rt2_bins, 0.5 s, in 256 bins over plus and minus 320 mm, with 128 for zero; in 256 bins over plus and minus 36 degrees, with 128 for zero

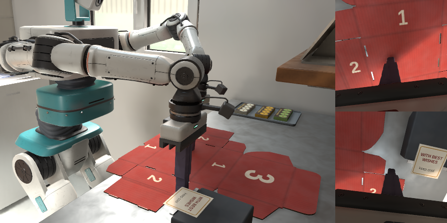R 632 -274 42, 0 0 -100, 0 -100 0, 0. L 527 -5 15, 1 -14 -99, -1 -99 14, 0. Base. Camera 877 -794 404, -46 83 -30, 87 49 3

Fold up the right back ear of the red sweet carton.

0 129 128 128 128 128 128 255 128 128 128 128 128 128 255 128 128 128
